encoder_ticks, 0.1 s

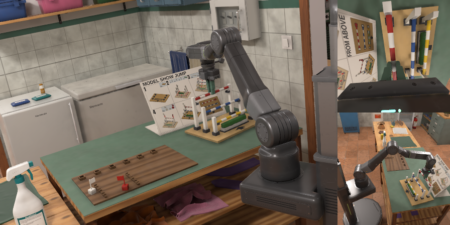R joints 30 54 42 0 85 -106, 607 -396 179, 0 0 -100, -97 25 0, 11. Torso joints 470. Base. Camera -603 1297 763, 64 -71 -30, -77 -62 -16
2392,2657,2523,2044,3012,844,11,470,0,0,2048

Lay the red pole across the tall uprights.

2391,2664,2537,2044,2990,844,0,470,0,0,2048
